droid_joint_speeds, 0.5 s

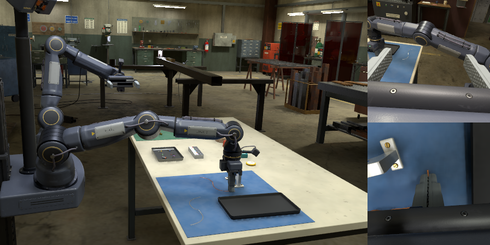R joints 10 73 -49 16 29 86 171, 676 -414 878, 4 -1 -100, -25 -97 0, 1. L joints 2 7 -2 109 66 85 66, 378 69 1202, -2 -100 -7, -100 2 1, 110. Torso joints 486. Camera 17 -1517 1442, 37 90 -24, 93 -37 4

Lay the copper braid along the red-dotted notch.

[-0.66, -0.64, -0.14, 1.27, -0.01, -0.83, -0.33, 0.98, 0.00, 0.00, 0.00, 0.00, 0.00, 0.00, 0.00, 0.00, -0.001]
